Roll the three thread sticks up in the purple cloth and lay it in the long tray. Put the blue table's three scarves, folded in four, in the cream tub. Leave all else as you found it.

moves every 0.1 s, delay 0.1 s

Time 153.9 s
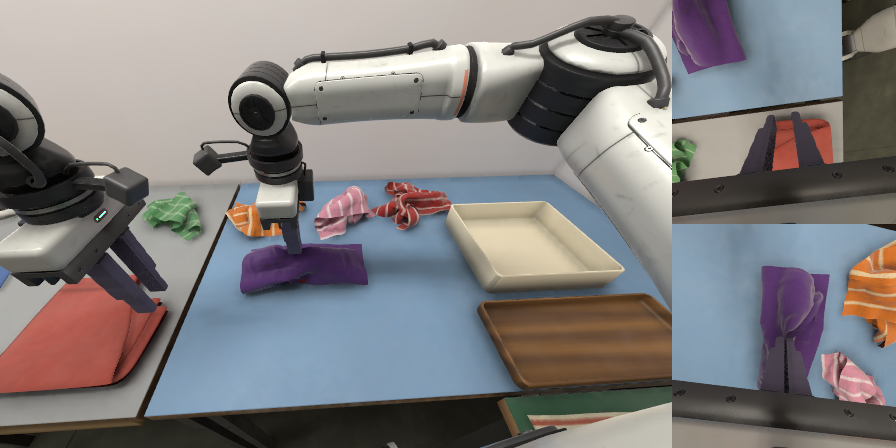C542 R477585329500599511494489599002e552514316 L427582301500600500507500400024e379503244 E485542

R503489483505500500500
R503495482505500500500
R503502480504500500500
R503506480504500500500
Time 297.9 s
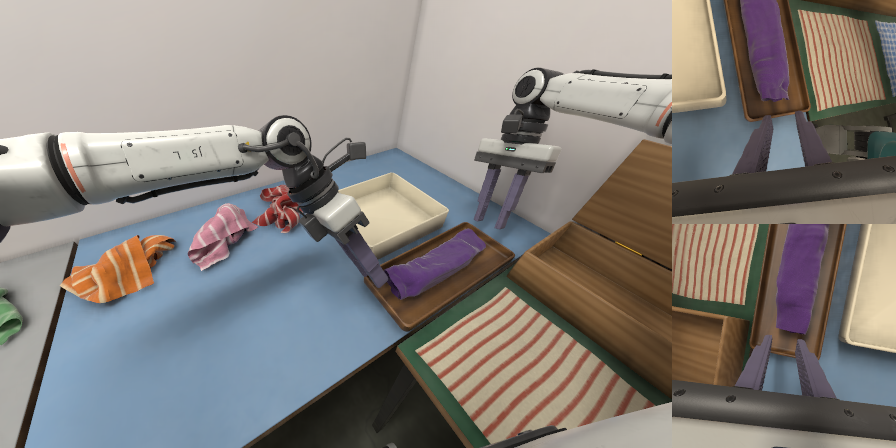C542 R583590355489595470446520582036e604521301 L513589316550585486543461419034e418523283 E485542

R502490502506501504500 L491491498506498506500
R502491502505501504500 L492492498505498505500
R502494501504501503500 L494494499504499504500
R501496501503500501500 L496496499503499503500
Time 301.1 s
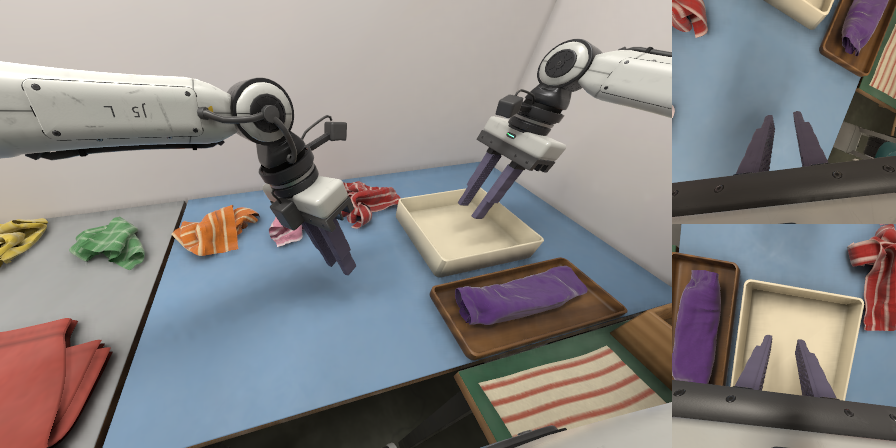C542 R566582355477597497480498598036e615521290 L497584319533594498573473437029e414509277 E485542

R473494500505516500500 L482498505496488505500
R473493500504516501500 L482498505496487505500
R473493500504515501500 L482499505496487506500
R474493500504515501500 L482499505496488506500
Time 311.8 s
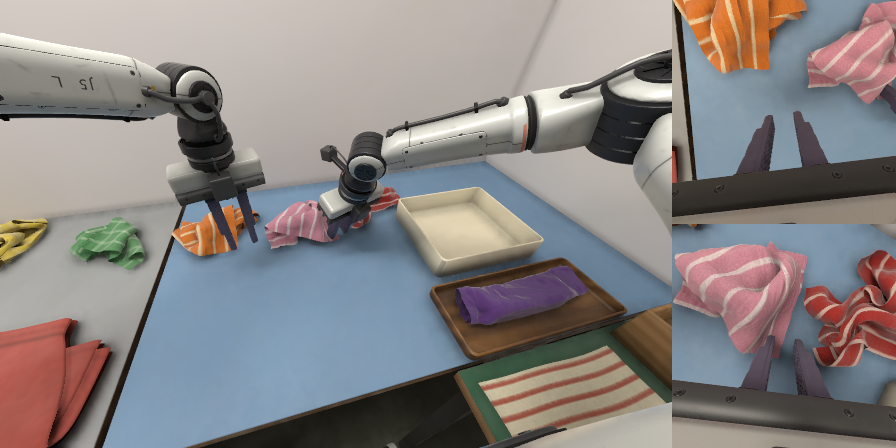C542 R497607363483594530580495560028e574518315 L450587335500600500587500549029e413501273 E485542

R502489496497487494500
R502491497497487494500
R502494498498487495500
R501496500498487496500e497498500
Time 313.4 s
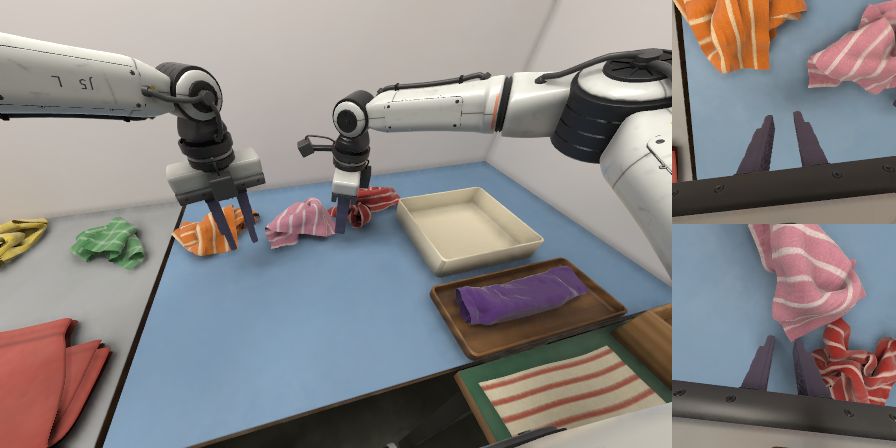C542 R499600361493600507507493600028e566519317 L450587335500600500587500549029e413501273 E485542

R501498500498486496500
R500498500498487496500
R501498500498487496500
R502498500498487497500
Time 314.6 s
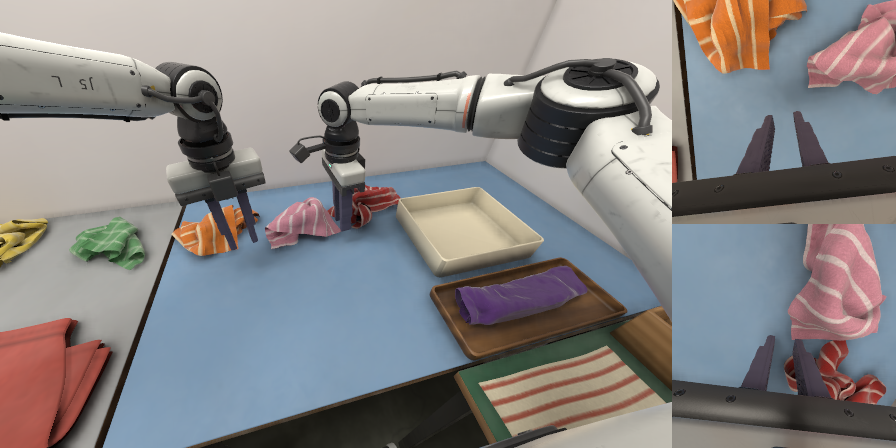C542 R500598361503600501467500594028e559521318 L450587335500600500587499549029e413501273 E485542

R499502501500499501503
R498503502500498501500e498499500
R497505504500497501500
R495506505500496501500
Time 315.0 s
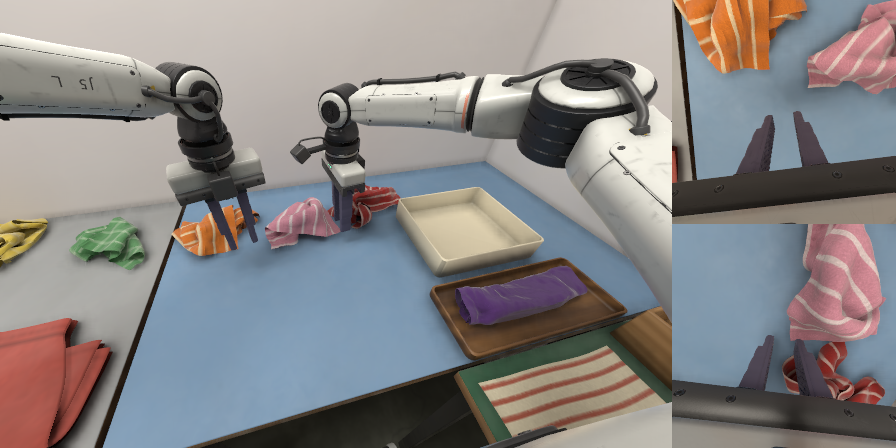C542 R499599362502600501464500593031e558521318 L450587335500600500587499549029e413501273 E485542

R494509506500495501500
R493509506500495501500
R494510506500496501500
R495511506500496501500
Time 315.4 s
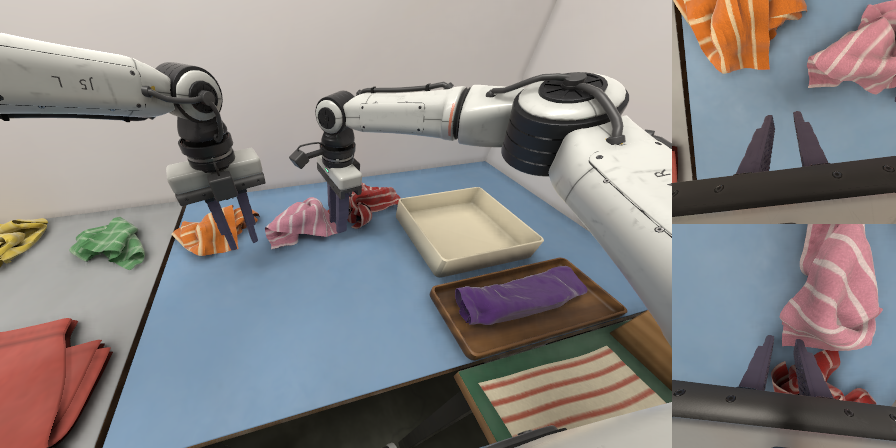C542 R497602365501600500458500591031e555524318 L450587335500600500587500549029e413501273 E485542

R497512504500497501500
R498511502500498501500
R499509501
R499507501
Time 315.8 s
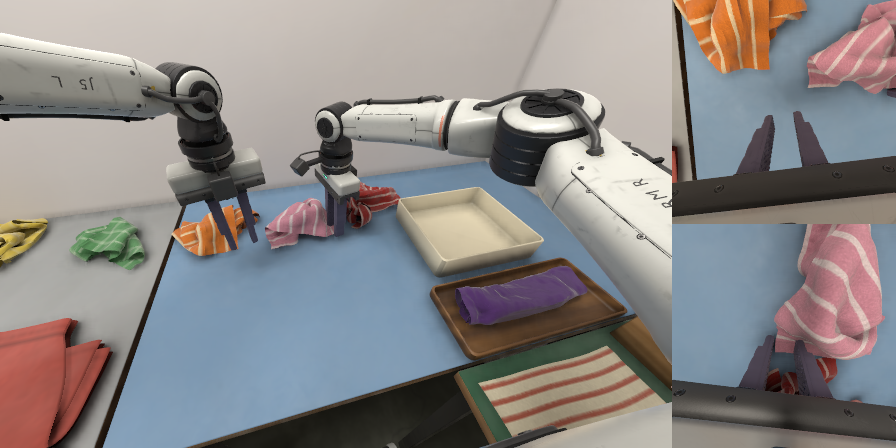C542 R496607366499600500454500589031e553527319 L450587335500600500587500549029e413501273 E485542

hold
R500501500500500500497
hold
hold
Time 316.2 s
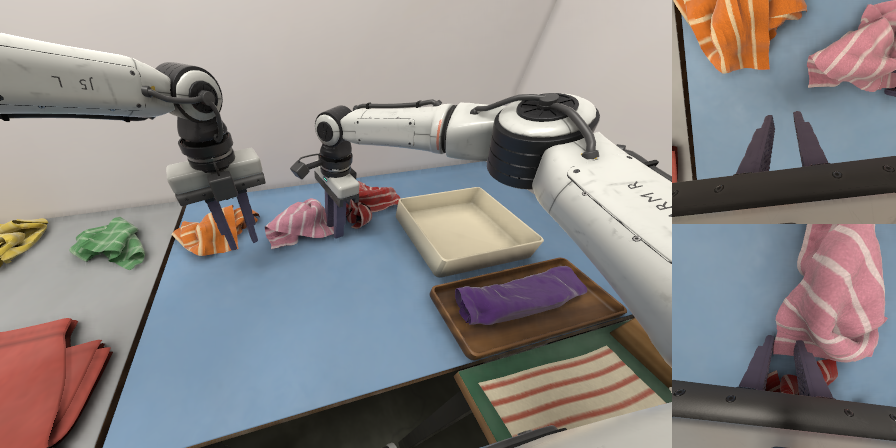C542 R495609366499600500454499589028e553528319 L450587335500600500587499549029e413501273 E485542

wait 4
R501501500500500500503
hold
R500502500
hold
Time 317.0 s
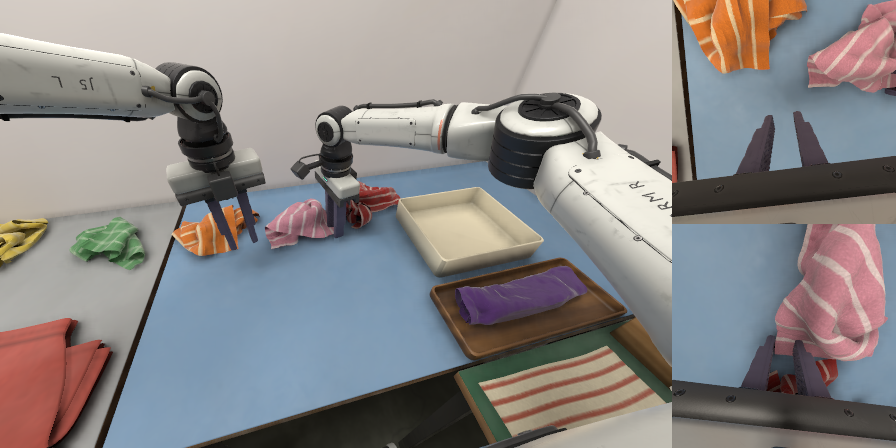C542 R496609366499600500454499589029e553528319 L450587335500600500587499549029e413501273 E485542

R500502500500500500497
hold
hold
hold
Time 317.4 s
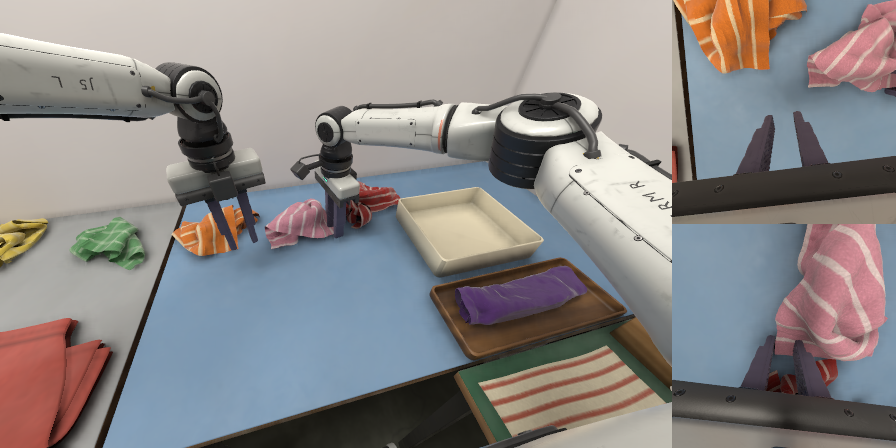C542 R496609366499600501454499589028e553528319 L450587335500600500587499549029e413501273 E485542

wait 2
R500502500499500500497
hold
R500502499499500499497
hold
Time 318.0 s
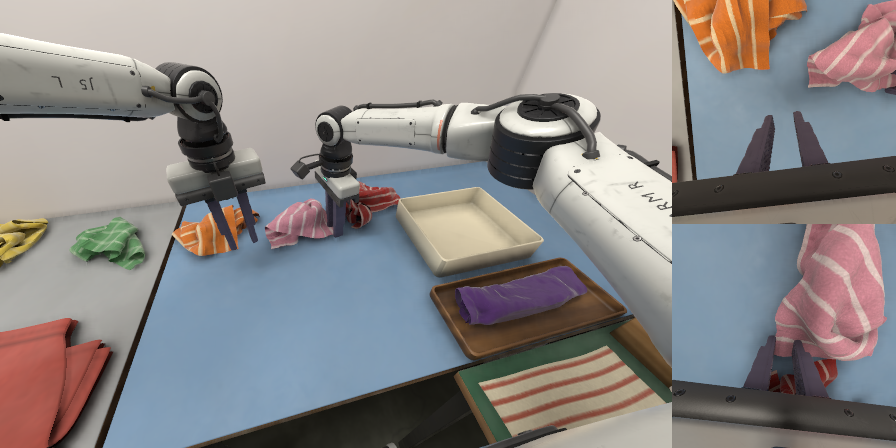C542 R495609366499600500454499589022e553529319 L450587335500600500587499549029e413501273 E485542

R500503499500500500497
hold
R501502499499500500497
hold
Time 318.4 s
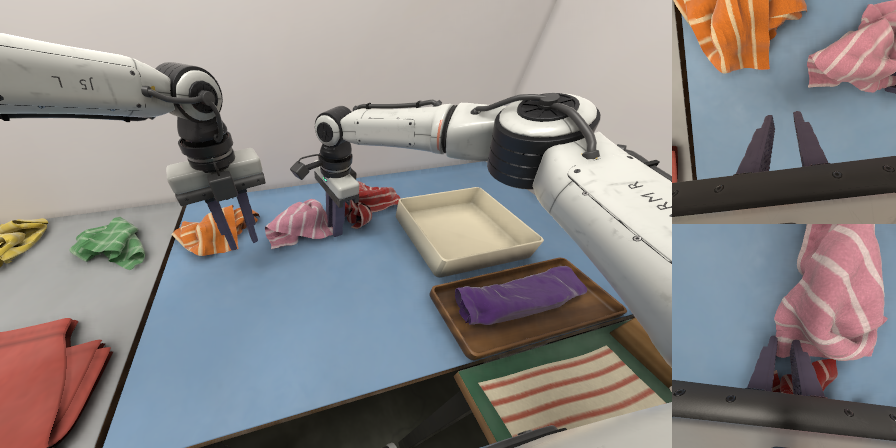C542 R495609366499600501454499589020e553528319 L450587335500600500587499549029e413501273 E485542

R500502500500500500497
hold
R500503499499500500497
hold
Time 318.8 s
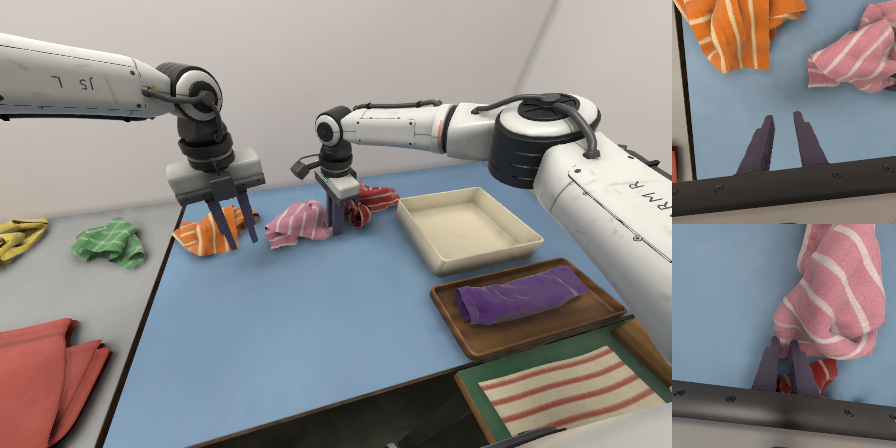C542 R495609366499600501454499589014e553528319 L450587335500600500587499549029e413501273 E485542

R500502499499500500497
hold
R500502499500500500497
hold
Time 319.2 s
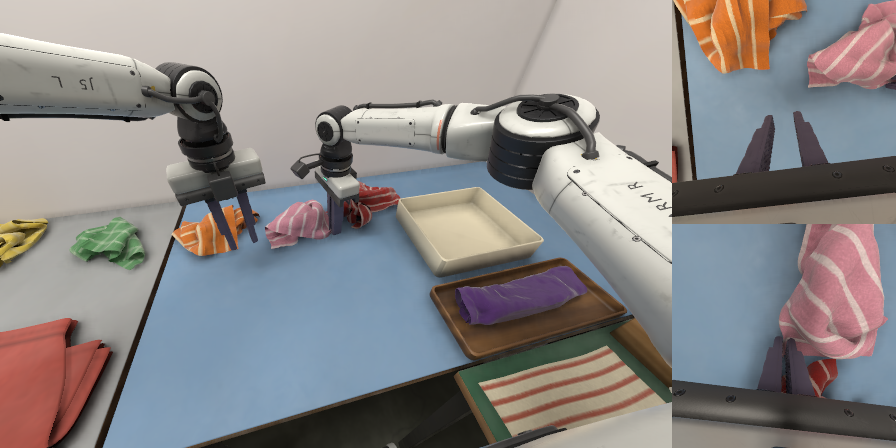C542 R495609366499600500454499589006e553529319 L450587335500600500587499549029e413501273 E485542

R500503500
hold
hold
R500502500499500500508
hold
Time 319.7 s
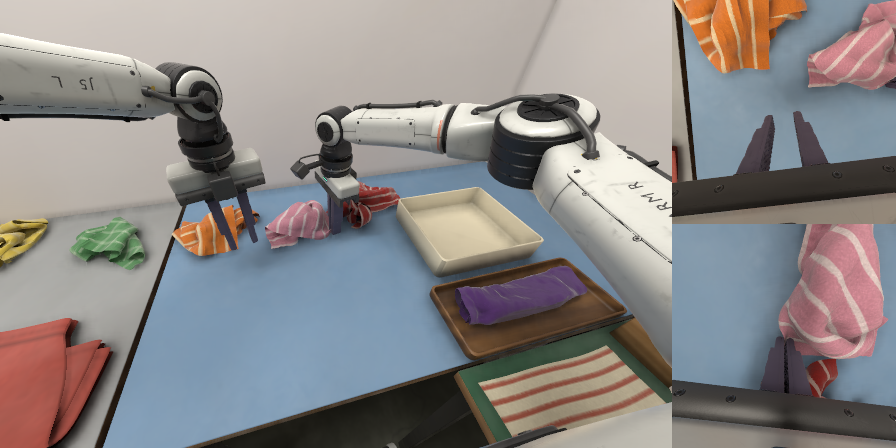C542 R495609366499600500455500589002e553529319 L450587335500600500587499549029e413501273 E485542

hold
R500503500
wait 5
R501502500500500501490 L501502503
R501502500499500503500 L503504505500501501500
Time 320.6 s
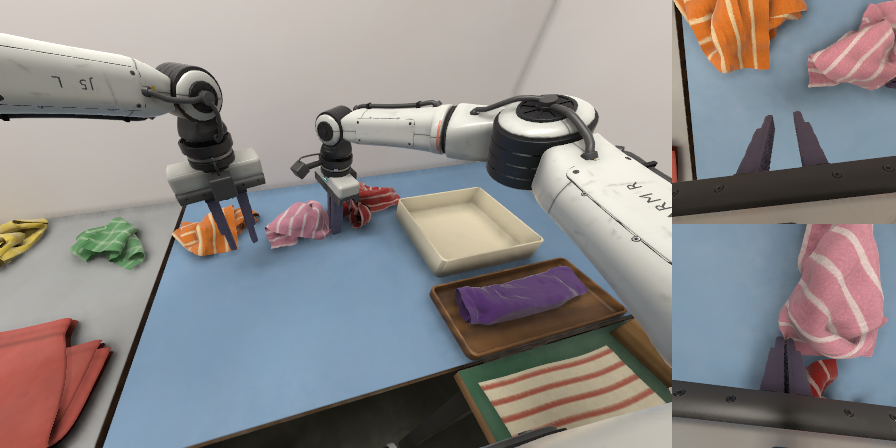C542 R496609366499600500454500589002e553529319 L450587335500600500587499549029e413501273 E485542

R501501500498501505500 L505506507500502501500
R501500499498501507500 L506508509500502500500
R500499500498501509500 L507509511500502500500
R501499500497501509500 L508510513500503500500
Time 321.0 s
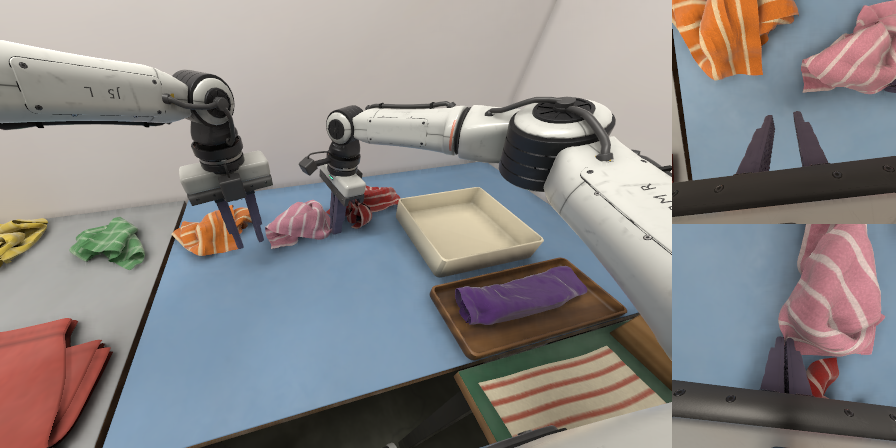C542 R496608366489599498456497590002e560530319 L453591340500600500589500546029e417505276 E485542

R501498500497501510500 L509511513500503500500
R501497500497501510500 L508510513500503500500
R501497499497501510500 L508510513500503500500
R500497500497502510500 L508510513500503500500
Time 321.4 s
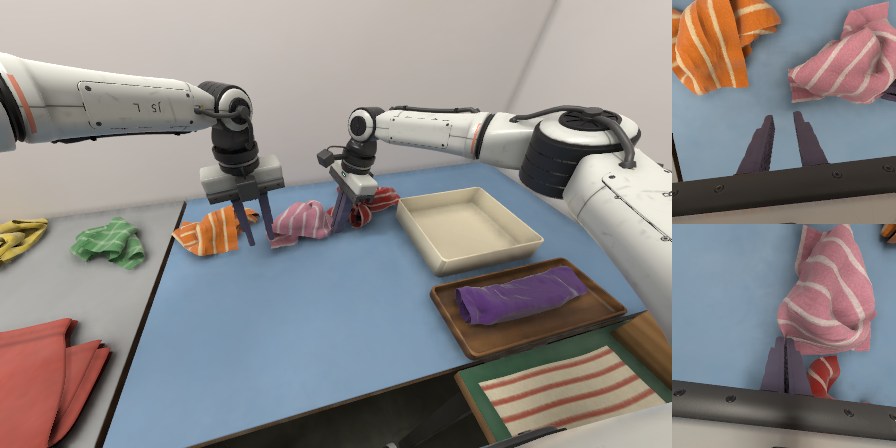C542 R496607366474596493458495590002e568533319 L456595346500600499591500542029e423511281 E485542

R500497500497501509500 L508509512501503500500
R501497500498501507500 L507508511501503500500
R501498500499501506500 L504507508
R500499500499500504500 L503504505
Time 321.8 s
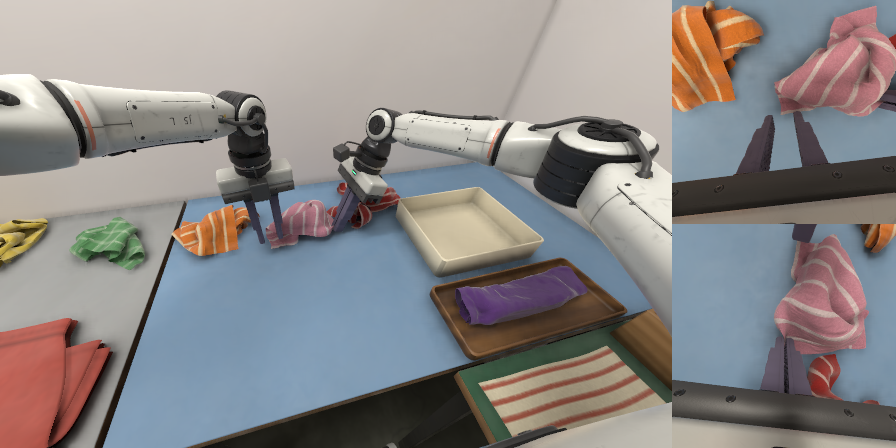C542 R497606366462592491460493591002e573536318 L459599350500600500592500538029e428516284 E485542

R500500500499500502500 L501502503
hold
hold
hold
L500502500
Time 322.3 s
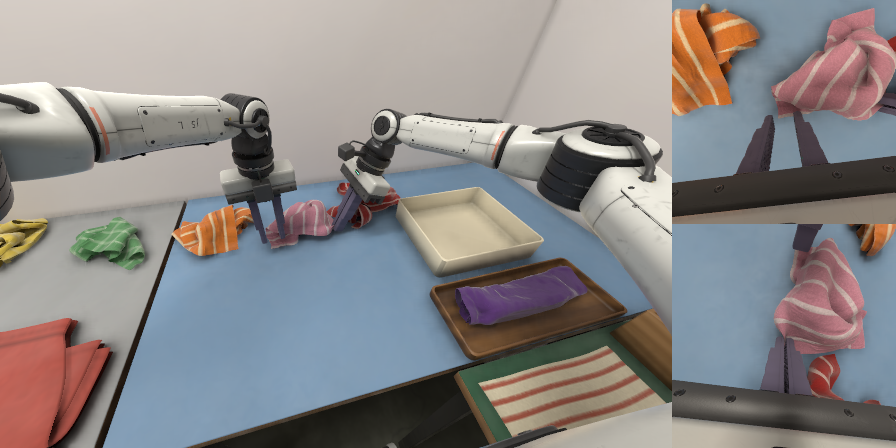C542 R497606366461591490460493591002e573536318 L460599351500600500592500538029e429517284 E485542

L500504500500501500500
L500507501
L501509501
L501511500
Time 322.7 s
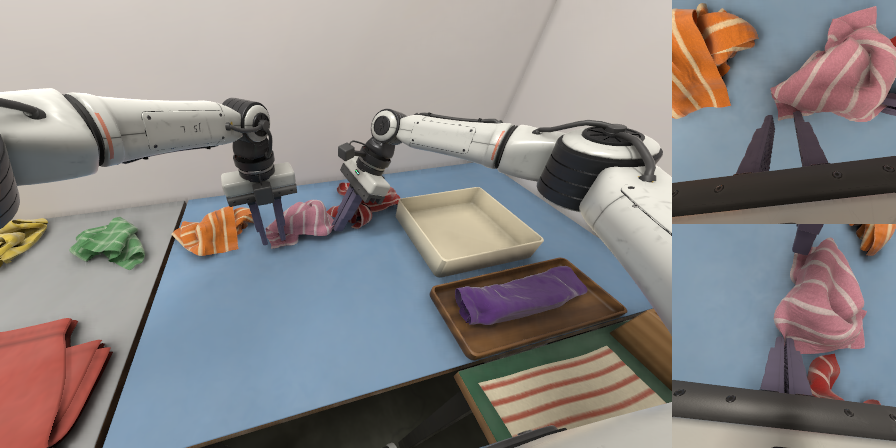C542 R497606366461591490460493591002e573536318 L460602351500600500593500538029e429519284 E485542

L501512500
L501511500
L500510501
L500507501
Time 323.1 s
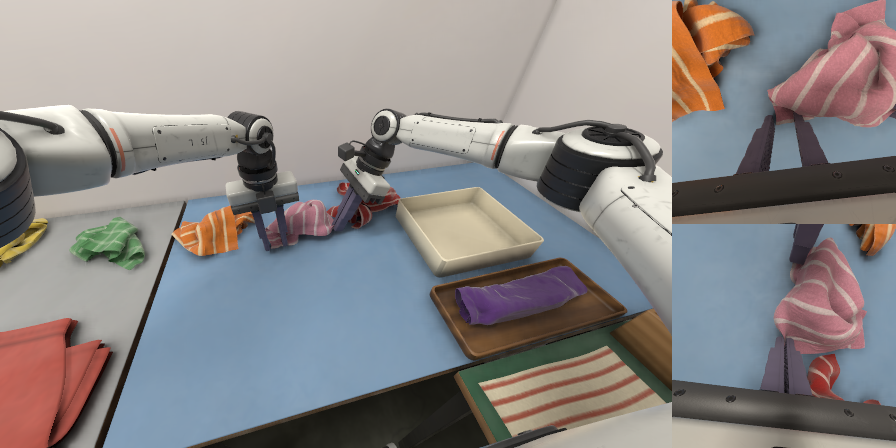C542 R497606366461591490460493591002e573536318 L460607351500600500593500538029e430521285 E485542

L500505500
hold
hold
hold
hold
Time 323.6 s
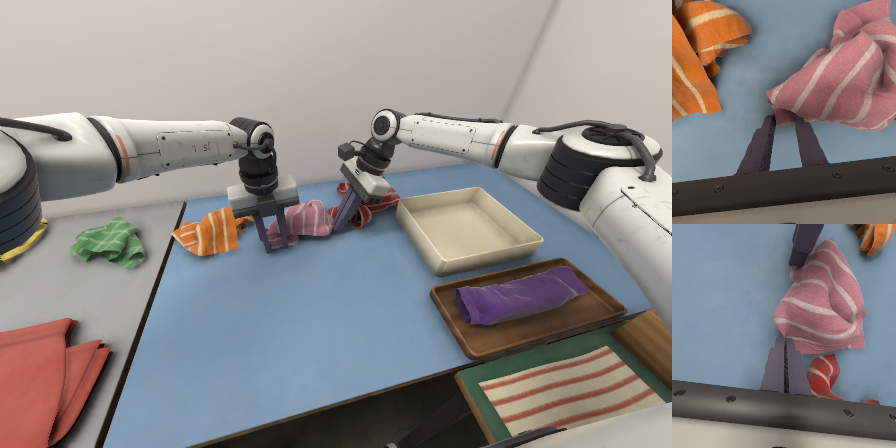C542 R497606366461591490460493591002e573536318 L460609351500600500593500538029e430522285 E485542

L500501500
hold
L500502500
hold
R500500500
hold
hold
L500502500500500500497
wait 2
L499502500500500500497
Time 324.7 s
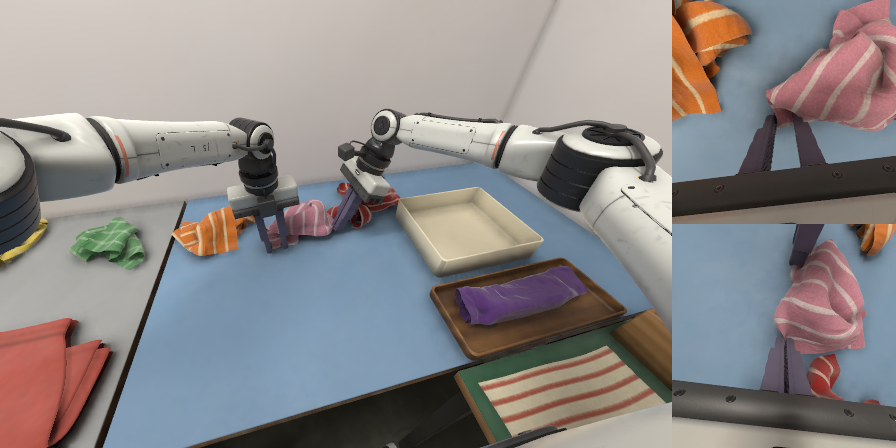C542 R497606366461591490460493591002e573536318 L460609351500600500593500538026e429522285 E485542

hold
R500500500 L500503500499500501497
hold
L500503499500500500497
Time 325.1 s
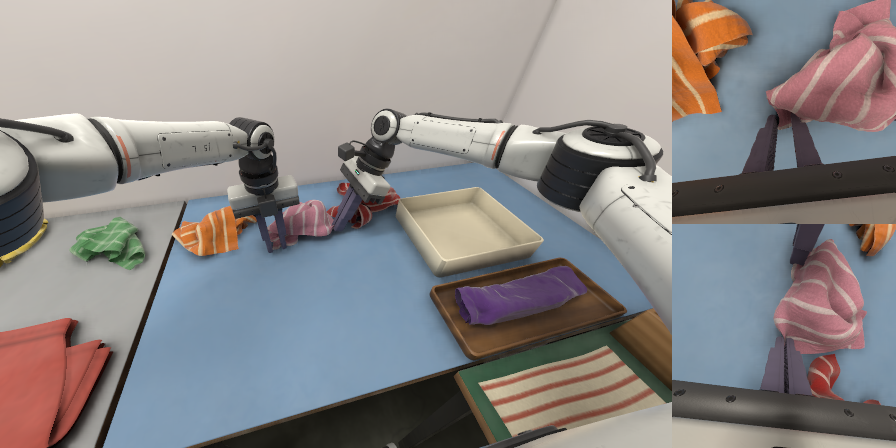C542 R497606366461591490460493591002e573536318 L460609352500600500593500538021e430523285 E485542

hold
L499502499500500500497
hold
L499503500499500501497
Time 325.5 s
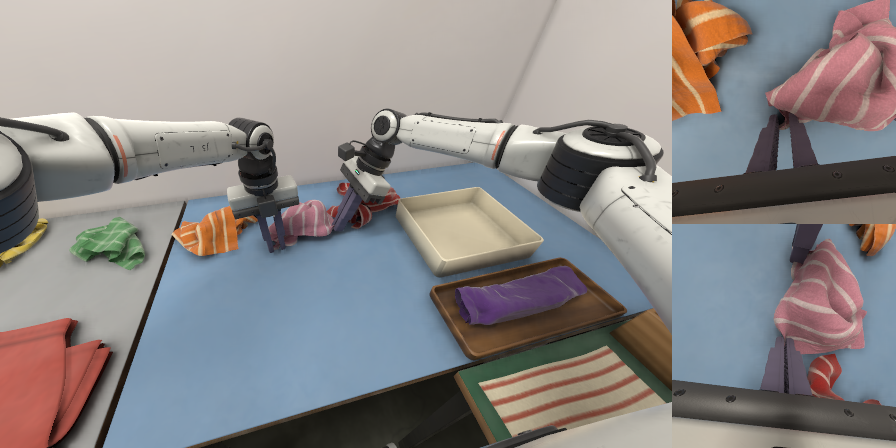C542 R497606366461591490460493591002e573536318 L460609351500600501593499538016e429522285 E485542

hold
L500503500500500500497
hold
L499503499500500500497
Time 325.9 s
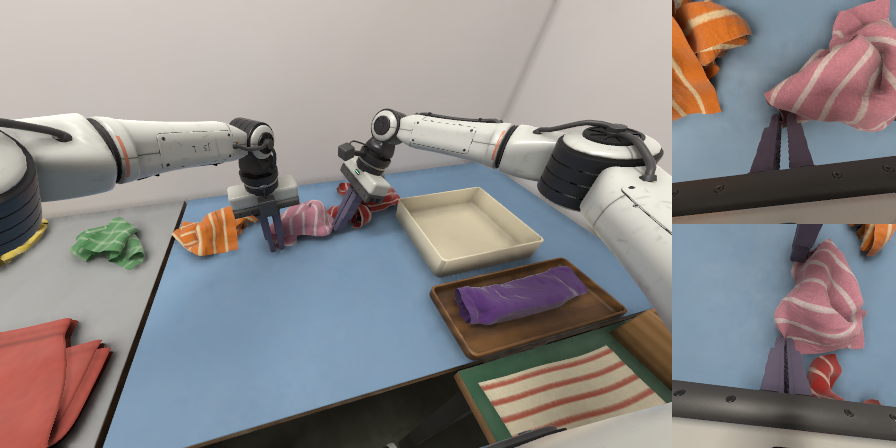C542 R497606366461591490460493591002e573536318 L460609352500600501593500538010e429522285 E485542

hold
L500503500499500500497
hold
L500502500
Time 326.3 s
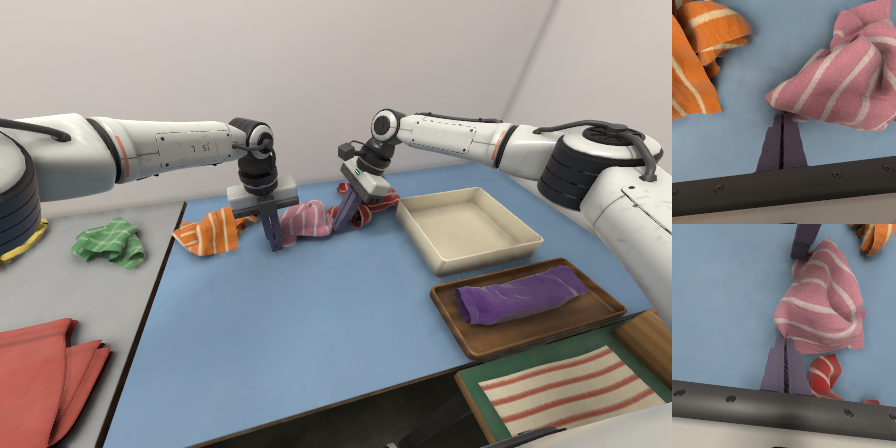C542 R497606366461591490460493591002e573536318 L460609351500600500593500538002e429523285 E485542

hold
L500503500
L500503500500500501508
hold
hold
hold
L500502500
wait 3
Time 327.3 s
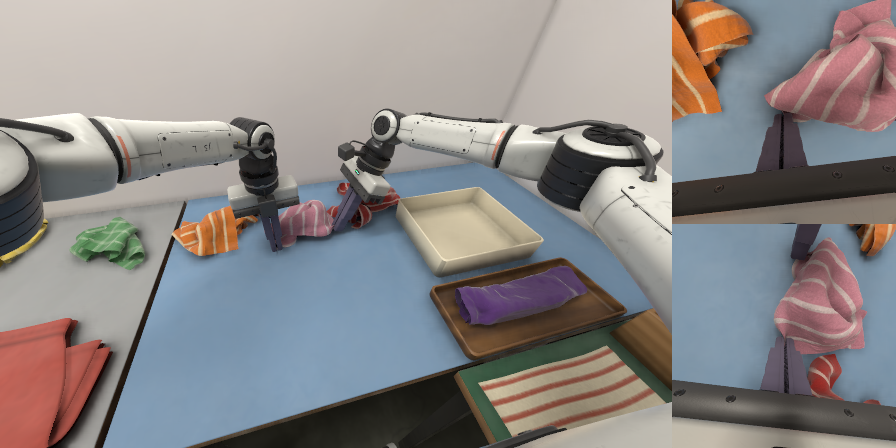C542 R497606366461591490460493591002e573536318 L460609351500600500593500538002e430523285 E485542

R500498499 L499501499500502499490
R500496498500501499500 L499498497500505499500
R501494496 L498494496500507499500
R501492495500501499500e503489499 L498491495501509499500
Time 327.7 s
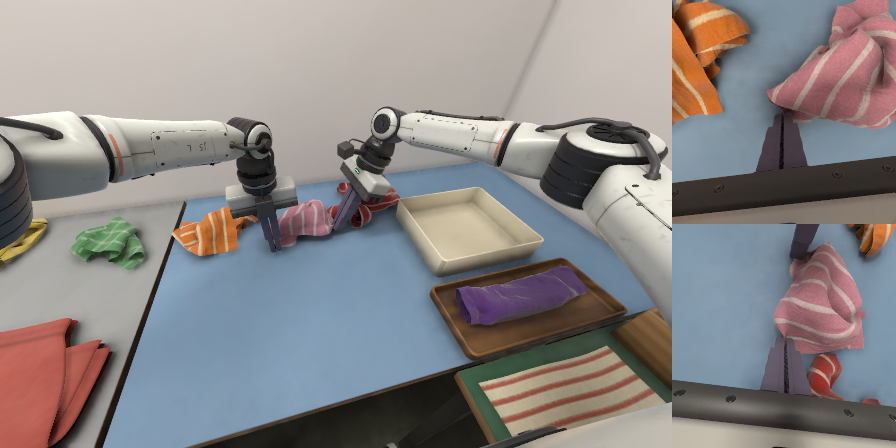C542 R497604365462592490461493592002e575535317 L460607350501600500595499532002e428521285 E485542

R501489494500501498500e502487499 L497489494501511499500
R501487493500501498500e503491499 L496488493500512499500
R502488492500501498500 L496487492500513499500
R502488493500501498500 L497487492500513499500
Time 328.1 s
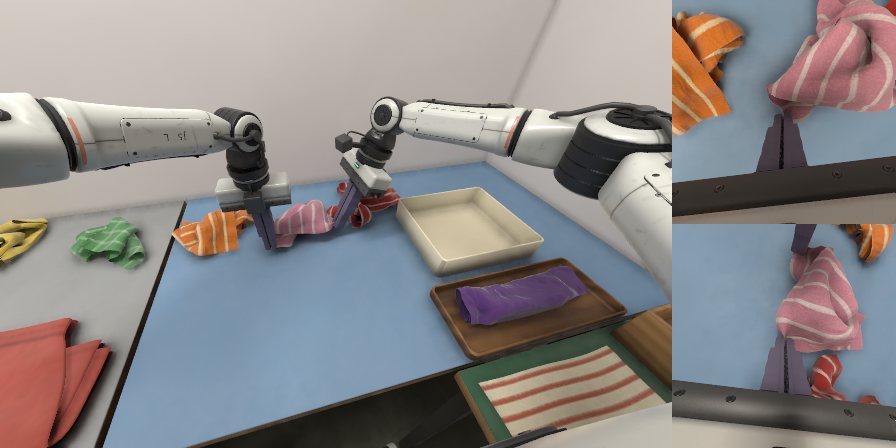C542 R497599362464593491462494592002e576530317 L458602347502600501599498514002e422516282 E485542

R501488493499501498500 L496487493500513498500
R501488492499501498500 L496488493500513498500
R501487493500502498500 L496488493501513499500
R501487493501502499500 L496487493501512500500
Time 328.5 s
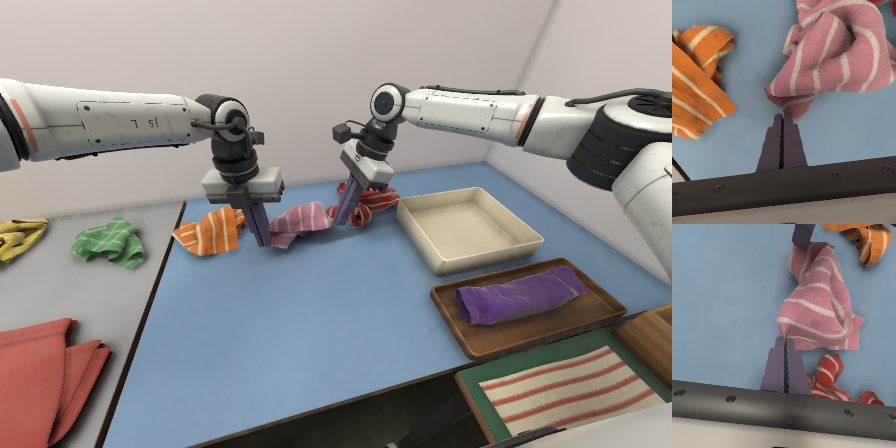C542 R498594359466594491464496593002e577528316 L457597344505600501600495496002e418514280 E485542

R501488493501501499500 L495487493502512500500
R500487493502501499500 L495486493503513500500
R499487493502502498500 L495486493503513501500
R500487494502502498500 L495487494503512501500
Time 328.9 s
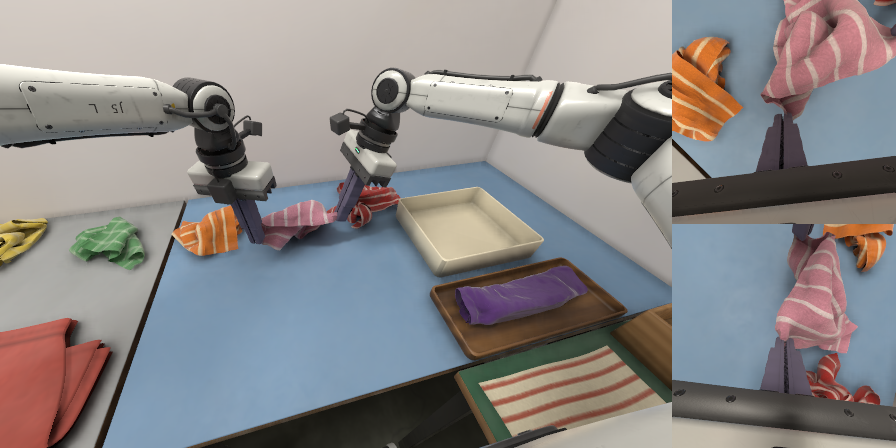C542 R498588356468595495466494594002e580524315 L455591341505600504597496476002e412509277 E485542

R500488493502501499500 L495487494503512501500
R500487493503501499500e504488496 L495486494503512500500
R500486494503502499500 L495486493503512500500
R499486494502502499500 L495487493503513501500
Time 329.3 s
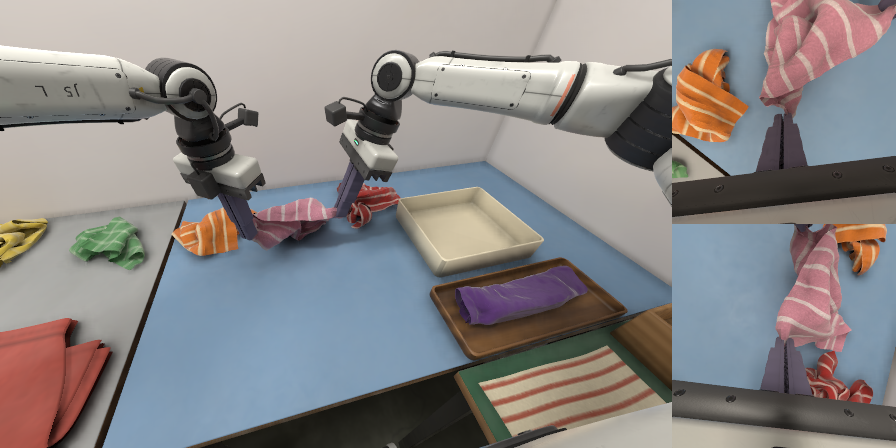C542 R498582353470595500468490594002e581520313 L452585338505599509591499459002e407505272 E485542

R500487494502501498500 L495487494503513501500
R500488493502501498500 L495486494503512501500
R499487493502502499500 L495486494503512501500
R500487493503502499500 L496486493503512501500
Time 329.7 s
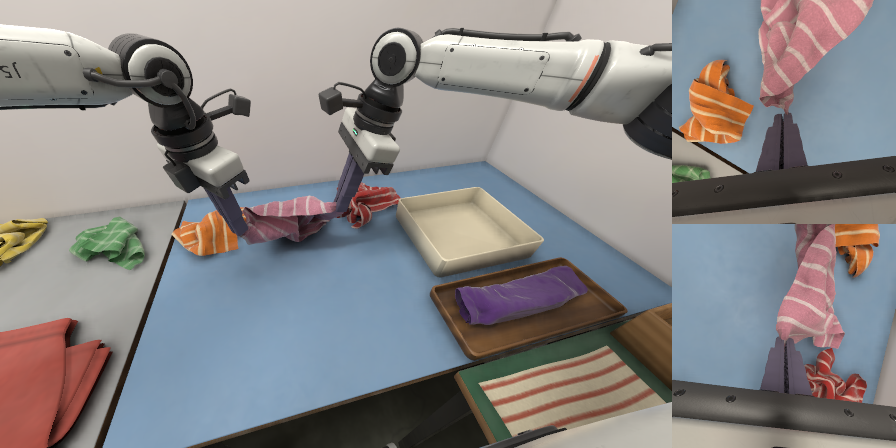C542 R498576350472596504471487595002e583515312 L450578335506599513580504440002e401502267 E485542

R500487494503502499500 L496486494503513501500e490492487
R500487494502502499500 L495486494503513501500
R500486494502501498500 L495487493503512500500
R500487493502501498500 L495486494504512500500
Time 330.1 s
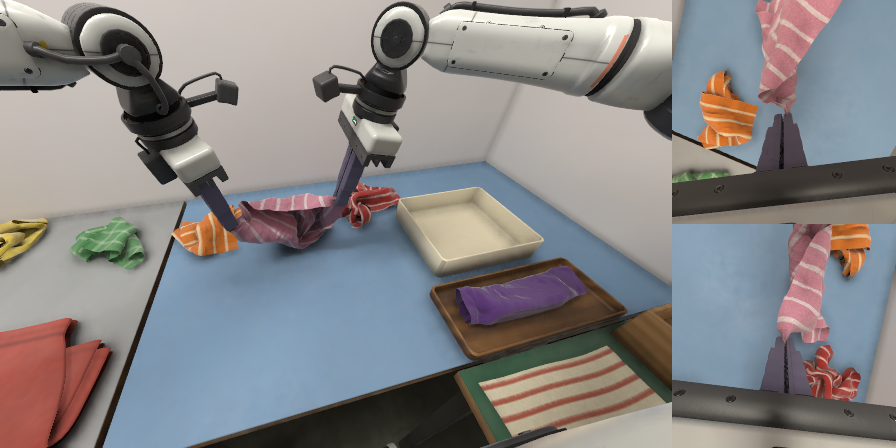C542 R498570347475596509473484595002e583511310 L448572332508598517566508426002e396500261 E485542

R499484493503502499500e501487494 L495484494504512502500
R500480493504502499500 L496480494504511503500
R500475494506502500500 L497474493506510504500
R500472494507502500500 L497470494507509504500
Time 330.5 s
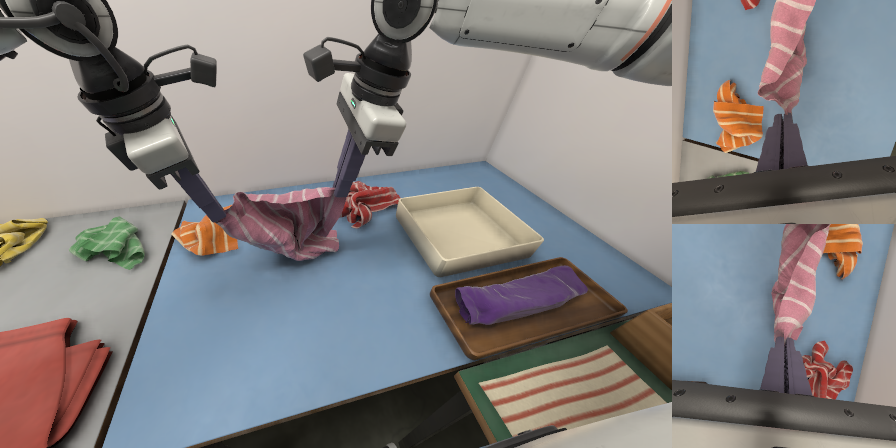C542 R498561344476596516475478594002e584506307 L446562329507597524552517416002e393497256 E485542

R500469493507502500500 L497468494507509505500
R500469493507502500500 L497468494507509505500
R500469494507502500500e502483489 L497468494508509505500e497487483
R500470494507501500500e501482489 L497468494508509505500
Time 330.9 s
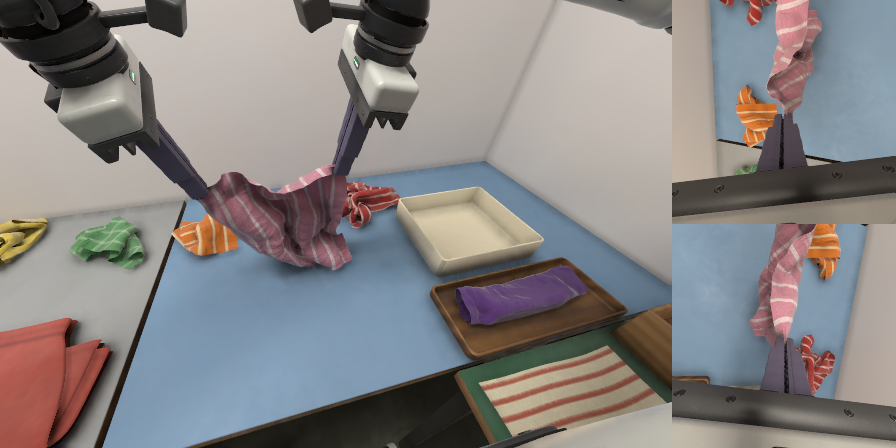C542 R498549341476594526478469592002e585501304 L445550327505594533540529413002e391493251 E485542

R500472494507501500500 L498471495507508504500
R499476495506502500500 L498476496506507504500
R500482497504501500500 L498482497504505503500
R500488498503501500500 L499487498503503502500
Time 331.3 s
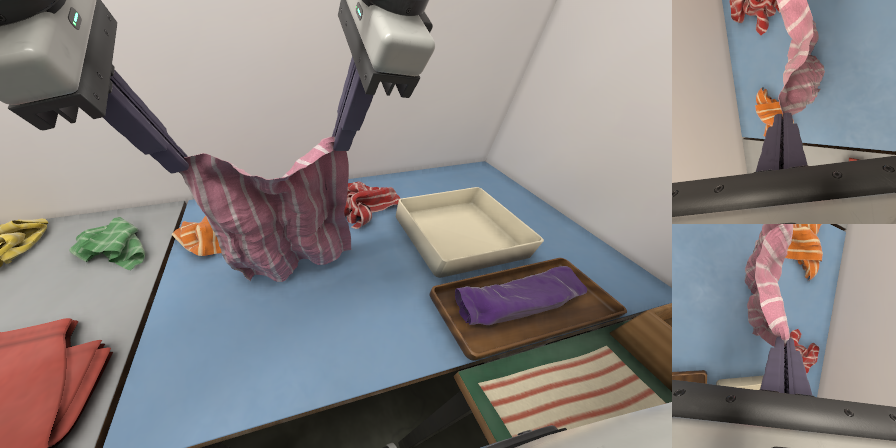C542 R498536339477590536480459589002e585494300 L444537325503590543527541413002e390489243 E485542

R500494499 L500494499
L500498500
hold
hold
